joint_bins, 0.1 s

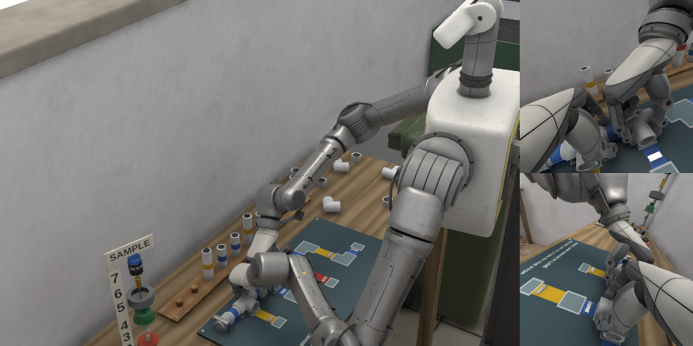R joints 54 24 -83 89 80 -38 -6, 495 95 32, -30 7 -95, 21 98 0, 18, tips 14 23 134, 16 68 136, 7 48 68, -11 47 60. L joints 8 34 -42 109 15 -51 53, 529 145 32, -3 -34 -94, -99 11 -1, 23, tips 14 -23 134, 17 -78 136, 7 -47 80, -11 -44 71. Torso joints 922. Base. Camera -135 1336 1245, 40 -75 -52, -89 -45 -4

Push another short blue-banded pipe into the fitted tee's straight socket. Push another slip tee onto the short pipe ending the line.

128 128 127 130 123 129 131 12 128 122 130 127 134 130 128 128 128 128 128 128 129 131 130 133 131 125 128 75 127 130 128 128 126 128 128 128 128 128 128 128 128 128 128 128
